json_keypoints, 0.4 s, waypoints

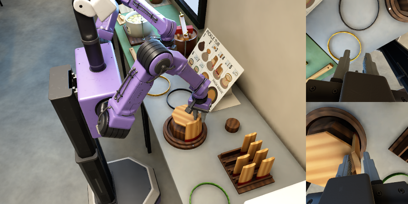R 458 -139 148, 7 -5 -100, 74 -67 9, 28. L 392 177 251, 0 0 -100, -67 -74 0, 30. Base. Camera 101 -835 1084, 13 67 -73, 97 -24 -5
{"right": {"points": [449.8, -132.3, 267.6, 440.4, -122.7, 146.0, 475.5, -154.6, 150.1]}, "left": {"points": [391.9, 177.2, 370.7, 375.1, 158.8, 250.7, 408.6, 195.9, 250.7]}, "base": [0.0, 0.0, 0.000]}

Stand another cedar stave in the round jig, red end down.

{"right": {"points": [451.0, -134.0, 284.9, 441.6, -124.3, 163.3, 476.7, -156.2, 167.3]}, "left": {"points": [391.7, 177.1, 370.9, 375.0, 158.7, 250.9, 408.5, 195.8, 250.9]}}
